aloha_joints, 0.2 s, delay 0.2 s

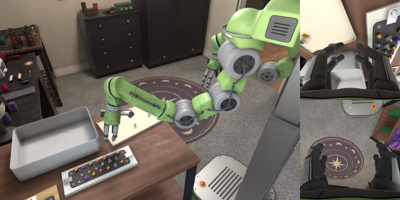R joints -11 -53 91 80 105 165 26, 362 -141 61, 0 0 -100, 0 100 0, 126, tips 18 -74 147, 18 74 147, -18 74 147, -18 -74 147. L joints 50 5 45 75 121 142 42, 396 591 65, 13 23 -97, -86 52 1, 30, tips 18 23 147, 18 -23 147, -18 -23 146, -18 23 146. Torso joints 624. Base. Camera -209 836 705, 63 -51 -59, -65 -76 -4
[0.870, 0.093, 0.783, 1.306, 2.120, 2.484, 0.731, 0.24, 0.018, 0.023, 0.147, 0.018, -0.023, 0.147, -0.018, -0.023, 0.146, -0.018, 0.023, 0.146, -0.196, -0.917, 1.595, 1.388, 1.835, 2.872, 0.460, 1.00, 0.018, -0.074, 0.147, 0.018, 0.074, 0.147, -0.018, 0.074, 0.147, -0.018, -0.074, 0.147, 0.624, 0.000, 0.000, 0.000]

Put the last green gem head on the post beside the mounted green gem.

[0.694, 0.243, 0.662, 1.226, 2.207, 2.382, 0.803, 0.24, 0.018, 0.023, 0.147, 0.018, -0.023, 0.147, -0.018, -0.023, 0.146, -0.018, 0.023, 0.146, -0.195, -0.917, 1.593, 1.390, 1.836, 2.872, 0.461, 1.00, 0.018, -0.074, 0.147, 0.018, 0.074, 0.147, -0.018, 0.074, 0.147, -0.018, -0.074, 0.147, 0.624, 0.000, 0.000, 0.000]
